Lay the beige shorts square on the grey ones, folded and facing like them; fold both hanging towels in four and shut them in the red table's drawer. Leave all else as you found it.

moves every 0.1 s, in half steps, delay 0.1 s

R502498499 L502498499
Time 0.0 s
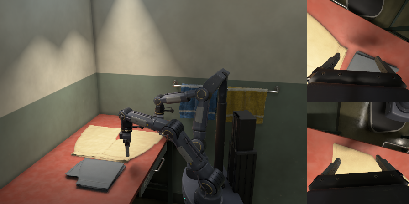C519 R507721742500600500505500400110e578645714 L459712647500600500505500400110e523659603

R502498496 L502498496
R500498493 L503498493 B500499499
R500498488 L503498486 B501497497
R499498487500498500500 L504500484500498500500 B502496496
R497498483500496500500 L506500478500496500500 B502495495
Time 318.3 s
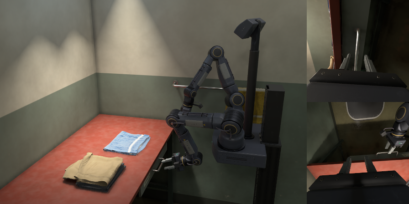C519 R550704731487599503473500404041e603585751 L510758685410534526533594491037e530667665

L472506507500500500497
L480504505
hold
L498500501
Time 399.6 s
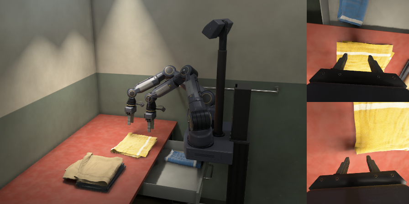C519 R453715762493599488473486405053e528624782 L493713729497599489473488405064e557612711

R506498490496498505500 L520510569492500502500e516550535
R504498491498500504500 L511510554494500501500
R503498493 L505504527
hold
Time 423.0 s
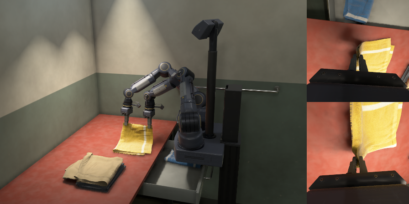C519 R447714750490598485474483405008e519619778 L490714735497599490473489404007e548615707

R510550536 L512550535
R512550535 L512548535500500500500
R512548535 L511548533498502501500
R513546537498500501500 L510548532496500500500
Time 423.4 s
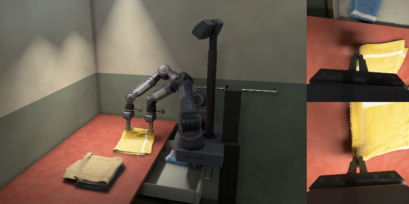C519 R449725758490598485474483405008e518624782 L492725743497599489473489404007e546624712

R514544538497500502500 L511546531492500502500e499562526
R510534529497500502500 L510534524492500502500e505554520
R508522521498500501500 L508524516495500503500
R505510509498500501500 L504512507498500501500
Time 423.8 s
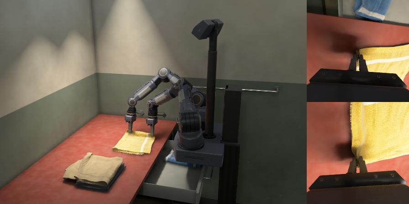C519 R452734766489598482474480406008e520630787 L493734750496599484473483405007e547635716

R503504501
hold
hold
R502496503500500500512 L502498503500500500513
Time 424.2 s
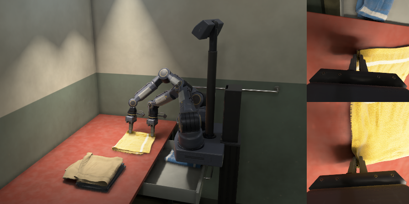C519 R452735766489598481474479406008e520630787 L494735750495599484473483405007e547636716

R503496510500500500527 L503496510500500500528
R506496515 L505496513
R506494515500500500540 L506496515500500500540
R505492513 L505494513500500500538
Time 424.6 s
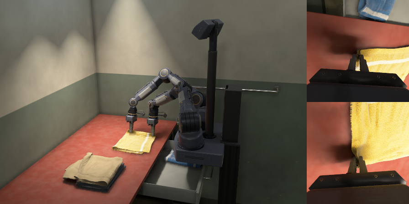C519 R453735769489598481474479406022e521630789 L494735753495598483473483405024e546637716

R505492513502500499533 L505490513500500500531
R504488511 L504486511
R504480511 L505480513
R503466510e518490510 L505468509
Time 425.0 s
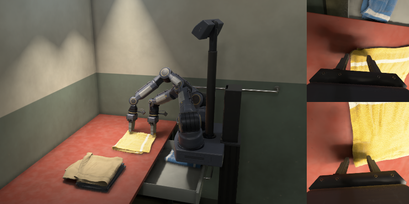C519 R453733772490598482474480406055e523629789 L495732756496598483473483405055e546637717

R504458507e519484508 L504460507
R504472502 L503470501
R501488497
hold
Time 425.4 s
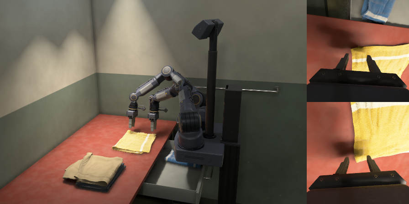C519 R454727773490598482474480406055e525627790 L496727757495598483473483405055e547634716

hold
R503486498 L499488482503500501500
R506472499503500498497 L497474460506500499496
R508458498505500497500 L495460433510500497500
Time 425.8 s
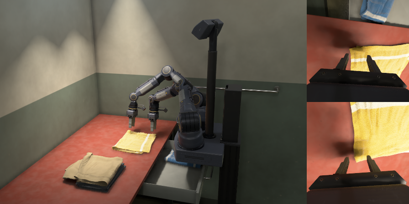C519 R454725774490598482474480406055e526625790 L495724754496599485473485405055e548630714

R511454496507500496500 L492456416510500497494e511424463
R516460495507500496500 L489460407511500498500e506426459
R522468494507500496496 L488468405511500498500e496432458
R535474488507500496500 L485474402508500498500e486438457
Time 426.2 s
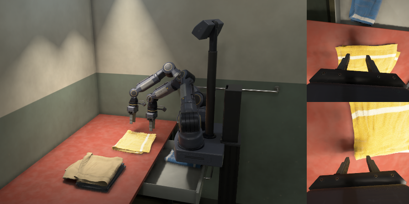C519 R457716773493599487473486405048e528618787 L493716735498600494473493404049e549613705

R550480482507500496500 L482480399506500499500e480446458
R567484479506500494500 L482484396505500497500
R580486473506500494500 L481486395505500497497
R582492470504500495500 L482492399504500500500
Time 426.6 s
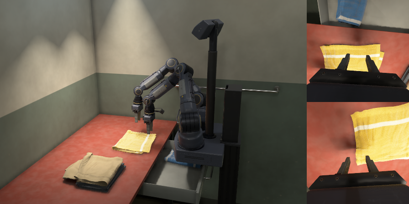C519 R470713769496600492473491404048e535609784 L489713714500600499472499404049e543601695

R584496469505500497497 L484498403504500500500
R590502467507500496497 L485504404e459472462
R593508461507500496500 L486508406503500498500e455478464
R582510465 L490510425
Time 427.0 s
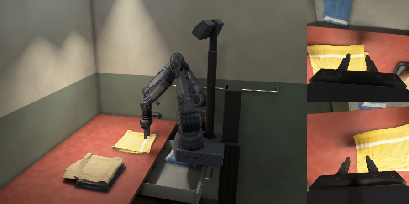C519 R489714762499600496472496404045e543600780 L485714694501600502472502404046e534594686

R557508475502500499500 L494508450
R531504486502500499500 L496504474500500500500
R512500493
L501500497
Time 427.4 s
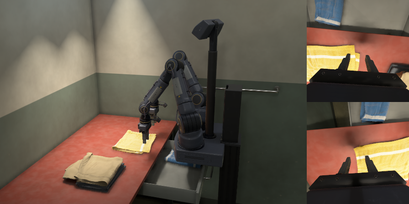C519 R497715759499600498472497404045e545597778 L484715687501600503472503404046e529593682

hold
R502500499 L502500499
R502510503498500501500 L504510502
R501522509495500503500 L504522507
R501536513492500502500 L506538510
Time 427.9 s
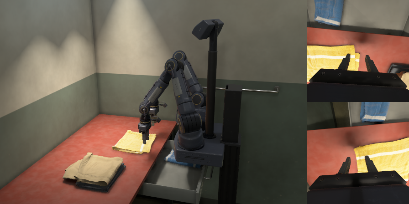C519 R497717759499600496473496404045e545599780 L484717688501600502472502404046e528594684

R499544514489500502496e489536537 L505548513
R500550512488500503500 L506554510
R502550508489500504495 L505554509
R502552503490500503500 L505554504
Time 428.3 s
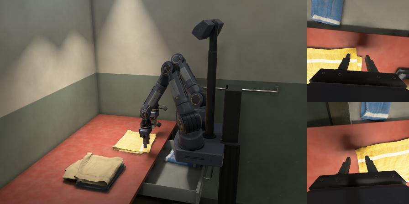C519 R497726762497599488473488405045e542607787 L485727690501600502472502404046e521601688

R500550500492500502500 L503550501
R501542497 L502542499
R501528497 L501530497
R501514497 L502516496
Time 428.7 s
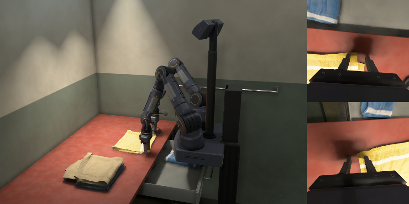C519 R497736763496599483473483405040e538613790 L485737691501600502472502404046e513606690

hold
R502500499
hold
R502500499500500500494 L503502498500500500494
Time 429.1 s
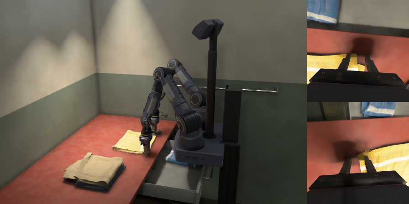C519 R497738763496599484473483405040e537614790 L485738691501600503472503404046e512606689

R501500497 L503502501
R500500493500500500488 L503502501498500501489
R499500491 L502502503
R498500489498500501483 L502502503500500500488
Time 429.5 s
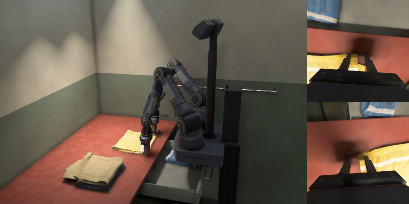C519 R496738762496599484473483405028e536614790 L486738692500600503472503404035e513606690

R499500491 L504502502
R499500491500500500496 L504502502497500499494
R499500491 L505502504
R500500493500500500495 L504502502500500500495
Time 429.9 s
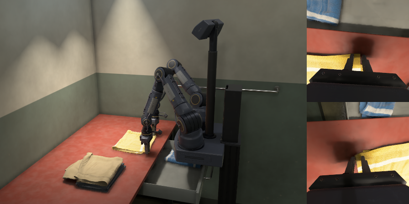C519 R496738761495598483473483405019e536614790 L486738693501600502472502404024e515607691

R500500493 L502502503
R500500493500500500496 L502502503500500500494
L503502505
R500500496502500499497 L505502504498500501494
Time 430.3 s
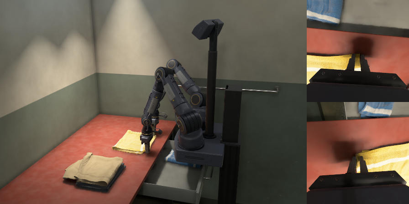C519 R496738760495598483473482405010e535614789 L486738694501600503472503404015e515607691

R500498493 L505502504
R500498493500500500495 L504502502499500498495
R500500493 L502502503e506506510
R500500496 L501502502500500500500e506506510
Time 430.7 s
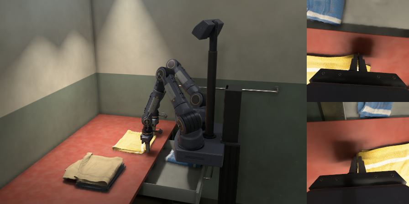C519 R496738759496598483473482405003e535614789 L487738695501600503472503404003e516607693

L503502501
hold
hold
R498484497503500501500 L502486499
R496466498504500500500 L498466501497500499500
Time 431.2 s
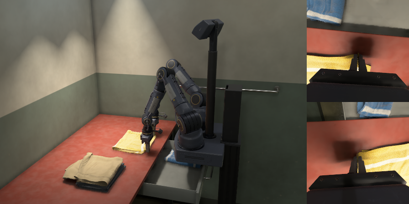C519 R495738759496598483473482405003e535613788 L487738696500600503472503404003e518607693

R492448498506500499500 L491444501
R488436500508500498500 L487428501497500502500
R482432501508500498500e526466485 L479422501
R478430502508500498500e525472487 L475422501
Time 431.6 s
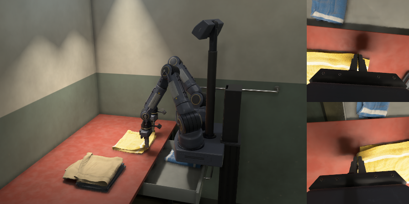C519 R493726759497599488473487405002e540605784 L484726696500600501472501404003e528600691

R474434504506500499500e520476486 L469426502
R470434504506500499500e514478485 L463426504
R465438504506500499500 L459428506
R465442504506500499500 L458434504
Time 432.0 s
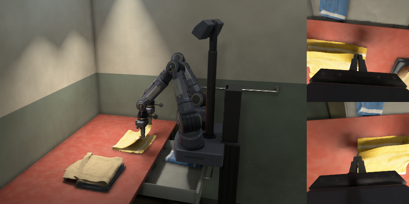C519 R487712760498600492473492404002e543600781 L477709698500600500472500404003e532596687

R462446506504500500500 L454440504
R457446507505500501500 L449444505e489502497
R453450507505500501500 L441444507499500503500
R449450507505500501500 L440446508500500504500
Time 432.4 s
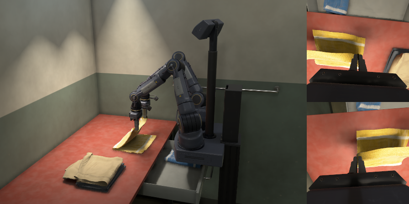C519 R478701762498600496473495404002e543599779 L466697699500600500473500404003e530595686

R444454508507500503500 L433448509501500506500
R440458508507500503500 L428456508
R438470509507500503500 L426468509502500503500
R436480510505500504500 L426480512503500505500
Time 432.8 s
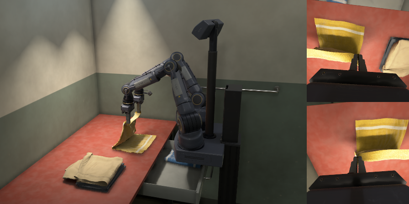C519 R466691764496600499472498404002e537601777 L452687702497600501473500404003e522597685

R433492509504500507500 L419492513502500508500e447534513
R429498510505500509500 L412498513503500510500e441542514
R423500511504500511500 L402502515503500510500
R423502511504500511500 L402506515503500510500
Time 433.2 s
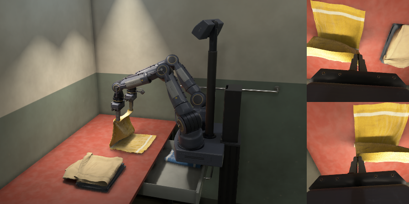C519 R451690766492600502473500404002e528606775 L433685705492600502473500404003e510606687

R433502509503500510500 L416508515504500511500
R450504506503500510500 L434510511503500510500
R481510500503500505500 L472516503
R512520493500500500500 L510526494500500500500
